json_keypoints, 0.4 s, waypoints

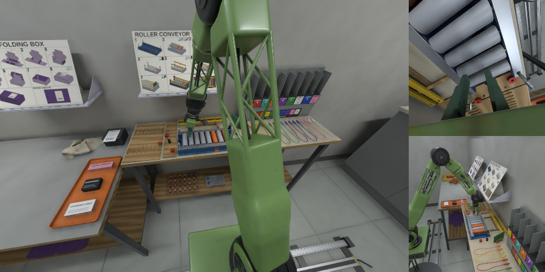R 678 178 65, 3 19 -98, -97 26 2, 32. Base. Camera 23 182 627, 74 -11 -66, -15 -99 0
{"arm": {"points": [674.9, 155.4, 182.9, 703.7, 171.2, 64.6, 653.0, 184.6, 65.7]}, "base": [0.0, 0.0, 0.000]}

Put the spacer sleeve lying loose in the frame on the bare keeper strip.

{"arm": {"points": [678.0, 214.1, 166.0, 704.2, 240.9, 49.1, 651.7, 241.1, 49.1]}, "base": [0.0, 0.1, 0.000]}
